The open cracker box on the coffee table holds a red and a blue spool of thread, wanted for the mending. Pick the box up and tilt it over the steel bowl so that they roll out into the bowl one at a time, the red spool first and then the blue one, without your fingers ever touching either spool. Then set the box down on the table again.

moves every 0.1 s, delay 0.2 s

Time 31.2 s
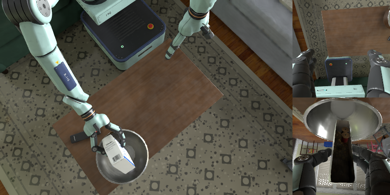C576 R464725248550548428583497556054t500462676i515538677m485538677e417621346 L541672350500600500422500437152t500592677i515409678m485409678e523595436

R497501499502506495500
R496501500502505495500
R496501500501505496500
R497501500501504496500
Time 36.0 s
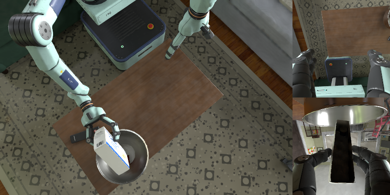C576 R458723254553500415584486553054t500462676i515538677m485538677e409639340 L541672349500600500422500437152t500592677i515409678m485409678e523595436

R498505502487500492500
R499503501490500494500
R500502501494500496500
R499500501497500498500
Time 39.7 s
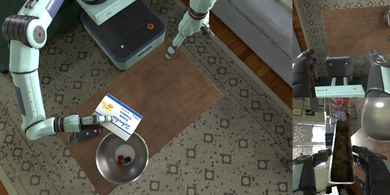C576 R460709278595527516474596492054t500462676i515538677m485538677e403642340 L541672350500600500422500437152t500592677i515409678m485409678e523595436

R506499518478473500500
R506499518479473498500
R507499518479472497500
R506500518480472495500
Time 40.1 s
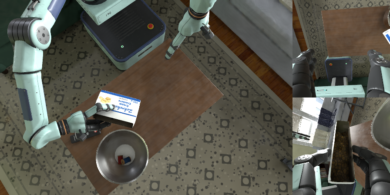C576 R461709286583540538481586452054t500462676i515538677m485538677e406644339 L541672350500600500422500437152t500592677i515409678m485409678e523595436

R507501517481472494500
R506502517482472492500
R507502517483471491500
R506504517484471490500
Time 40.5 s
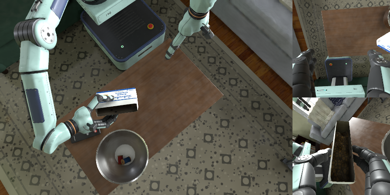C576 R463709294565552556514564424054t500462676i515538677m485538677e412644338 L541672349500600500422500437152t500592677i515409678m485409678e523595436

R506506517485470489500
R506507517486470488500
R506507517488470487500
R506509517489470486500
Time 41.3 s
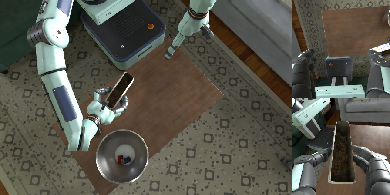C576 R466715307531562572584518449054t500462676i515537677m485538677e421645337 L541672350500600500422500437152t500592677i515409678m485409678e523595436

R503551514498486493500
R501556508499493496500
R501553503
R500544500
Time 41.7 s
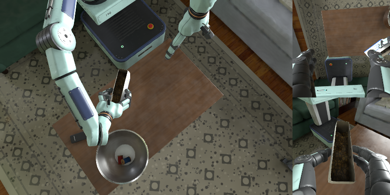C576 R468733314516563576598499480054t500462676i515537677m485538677e426655336 L541672350500600500422500437152t500592677i515409678m485409678e523595436

R500535500
R500524499
R501515499
R501508499
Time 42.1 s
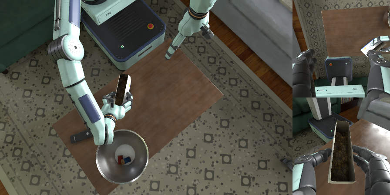C576 R467750315516563576598498481054t500462676i515537677m485538677e428667335 L541672349500600500422500437152t500592677i515409678m485409678e523595436

R500505499
R500503500
R500502500
hold
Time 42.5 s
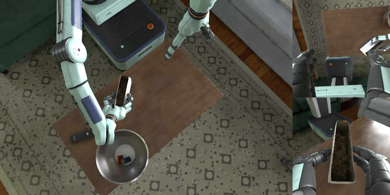C576 R468754314516563576598498480054t500462676i515537677m485538677e429669335 L541672350500600500422500437152t500592677i515409678m485409678e523595436

hold
R500501500
R500502500
R500503500
R500503500
R500501500
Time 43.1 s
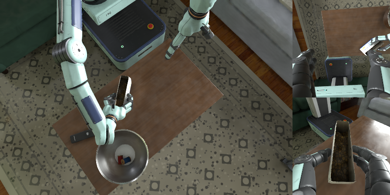C576 R468754315516563576598498480054t500462676i515537677m485538677e429670335 L541672350500600500422500437152t500592677i515409678m485409678e523595436

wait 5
Rt500520495i500484497m500482496
Rt500508499i500494499m500493499
Rt500499500i500501500m500501500
hold
Ri500501500m500501500
Rt500500499i500501500
Rt500499500i500502500m500502500
Rt500495500i500506500m500506500
Rt500494500i500507500m500507500
Rt500494501i500505501m500504501
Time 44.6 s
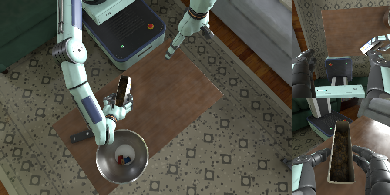C576 R468754315516563576598498480061t500458676i515540677m485541678e429670335 L541672350500600500422500437152t500592677i515409678m485409678e523595436

Rt500497501i500502501
R500497500t500496500i500503500m500503500
R500491500t500495500i500506500m500506500
R500481499t500495500
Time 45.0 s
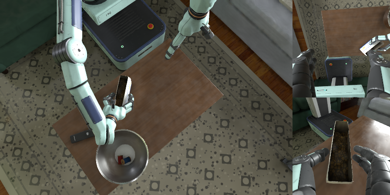C576 R468754315516563576598498480072t500452677i515546678m485546678e429670335 L541672350500600500422500437152t500592677i515409678m485409678e523595436

R500472499
R500464500
R500459500
R500460500
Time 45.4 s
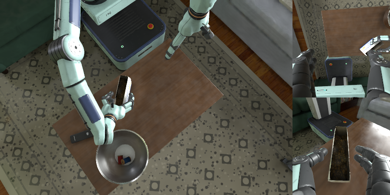C576 R468745315516564575598498480083t500447677i515552678m485552678e427659335 L541672350500600500422500437152t500592677i515409678m485409678e523595436

R500465500
R500476500
R500485500
R500494500
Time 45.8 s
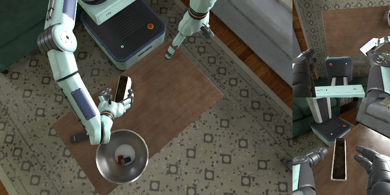C576 R468729314516564575598498480083t500447677i515552678m485552678e425648336 L541672350500600500422500437152t500592677i515409678m485409678e523595436

hold
R501501501
hold
hold
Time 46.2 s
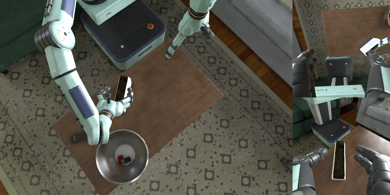C576 R468726314516563576598498480083t500447677i515552678m485552678e425647337 L541672350500600500422500437152t500592677i515409678m485409678e523595436

hold
hold
hold
hold
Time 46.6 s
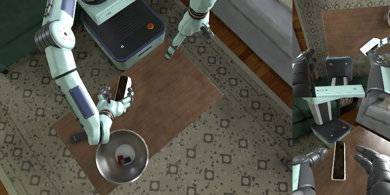C576 R468726315516563576598498480083t500447677i515552678m485552678e425647337 L541672350500600500422500437152t500592677i515409678m485409678e523595436

hold
hold
hold
hold
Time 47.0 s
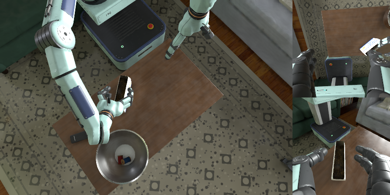C576 R468726315516563576598498480083t500447677i515552678m485552678e425647337 L541672350500600500422500437152t500592677i515409678m485409678e523595436

done
